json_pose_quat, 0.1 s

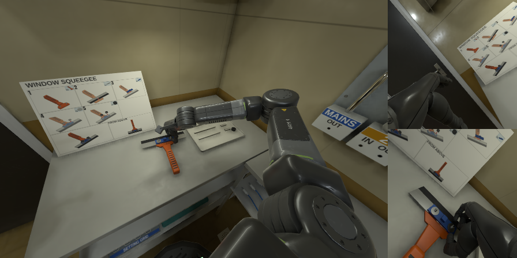R 529 -278 815, 0 0 -100, 100 -4 0, 19, tips 16 23 107, 17 70 108, 6 44 73, -10 41 64, -21 40 57. L 529 271 960, 53 -4 -85, -85 7 -53, 96, tips 15 12 123, 21 -106 124, 4 -106 125, -13 -107 122, -28 -104 102. Base. Head -39 36. Camera 125 -55 1300, 55 -50 -67, -62 -78 8
{"right": {"position": [0.529, -0.278, 0.815], "rotation": [0.002, 0.723, 0.691, 0.000], "gripper": 0.019, "thumb": [0.016, 0.023, 0.107], "index": [0.017, 0.070, 0.108], "middle": [0.006, 0.044, 0.073], "ring": [-0.010, 0.041, 0.064], "little": [-0.021, 0.040, 0.057]}, "left": {"position": [0.529, 0.271, 0.960], "rotation": [0.185, -0.651, 0.708, -0.202], "gripper": 0.096, "thumb": [0.015, 0.012, 0.123], "index": [0.021, -0.106, 0.124], "middle": [0.004, -0.106, 0.125], "ring": [-0.013, -0.107, 0.122], "little": [-0.028, -0.104, 0.102]}, "base": [0.000, 0.000, 0.000], "head": [-0.676, 0.635]}

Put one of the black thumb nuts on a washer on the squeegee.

{"right": {"position": [0.529, -0.278, 0.840], "rotation": [0.002, 0.723, 0.691, 0.001], "middle": [0.006, 0.044, 0.074], "ring": [-0.010, 0.041, 0.065], "little": [-0.021, 0.040, 0.059]}}
